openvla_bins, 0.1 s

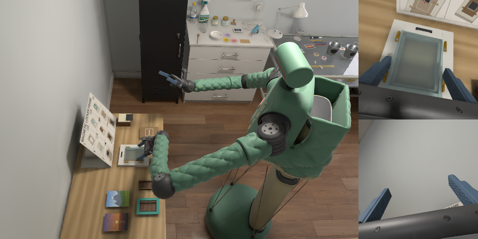R -94 -279 1864, -75 -25 -61, -46 -46 76, 110. L -260 210 1887, -74 48 47, -3 -72 69, 99. Camera 1609, 7 -67 -74

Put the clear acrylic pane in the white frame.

128 128 128 128 128 128 255 127 130 129 128 128 128 218
